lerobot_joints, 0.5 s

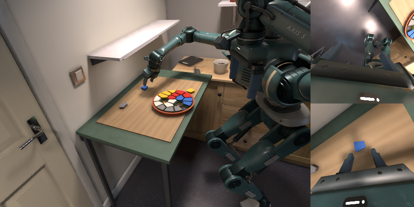R joints 99 46 -107 90 -111 81 96, 570 -323 67, 30 -34 -89, -75 -67 1, 53. L joints 161 65 -116 113 133 -116 51, 284 306 347, 0 0 -100, 0 -100 0, 110. Torso joints 254. Base. Camera 539 776 626, 0 -83 -55, -99 6 -10
{"right_j1.pos": 98.7, "right_j2.pos": 45.8, "right_j3.pos": -107.0, "right_j4.pos": 90.5, "right_j5.pos": -111.5, "right_j6.pos": 81.4, "right_j7.pos": 96.1, "right_grip.pos": 49, "left_j1.pos": 161.2, "left_j2.pos": 65.1, "left_j3.pos": -115.6, "left_j4.pos": 112.7, "left_j5.pos": 132.8, "left_j6.pos": -115.6, "left_j7.pos": 51.0, "left_grip.pos": 100, "t1.pos": 253.7, "forward.pos": 0.0, "left.pos": 0.0, "turn_left.pos": 0.0}

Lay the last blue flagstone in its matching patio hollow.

{"right_j1.pos": 98.7, "right_j2.pos": 45.0, "right_j3.pos": -108.3, "right_j4.pos": 84.0, "right_j5.pos": -110.8, "right_j6.pos": 76.4, "right_j7.pos": 88.5, "right_grip.pos": 49, "left_j1.pos": 161.2, "left_j2.pos": 65.0, "left_j3.pos": -115.6, "left_j4.pos": 112.6, "left_j5.pos": 132.9, "left_j6.pos": -115.6, "left_j7.pos": 50.9, "left_grip.pos": 100, "t1.pos": 253.5, "forward.pos": 0.1, "left.pos": 0.3, "turn_left.pos": 0.0}
